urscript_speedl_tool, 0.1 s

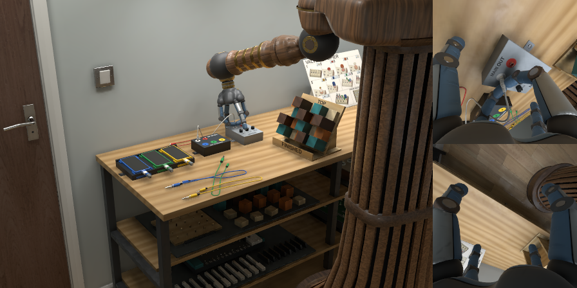R 885 654 2239, 0 100 0, -93 0 -38, 195, tips 0 -110 179, 109 0 179, 0 109 179, -109 0 179. L 82 883 2278, 17 95 -27, 93 -6 37, 0, tips 0 11 161, 115 0 177, -1 -9 160, -116 0 177. Base. Camera 938, 0 39 92, 100 1 0

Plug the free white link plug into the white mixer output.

speedl(in_tool([0.000, 0.000, 0.000, 0.00, 0.00, 0.00]), a=5) # right
rq_move(0) # right
set_thumb([0.000, 0.000, 0.000]) # right
set_index([0.000, 0.000, 0.000]) # right
set_middle([0.000, 0.000, 0.000]) # right
set_ring([0.000, 0.000, 0.000]) # right
speedl(in_tool([0.003, 0.007, 0.002, 0.32, 0.03, -0.11]), a=5) # left
rq_move(255) # left
set_thumb([0.000, 0.000, 0.000]) # left
set_index([0.000, 0.000, 0.000]) # left
set_middle([0.000, 0.000, 0.000]) # left
set_ring([0.000, 0.000, 0.000]) # left
set_base([0.000, 0.000, 0.00])
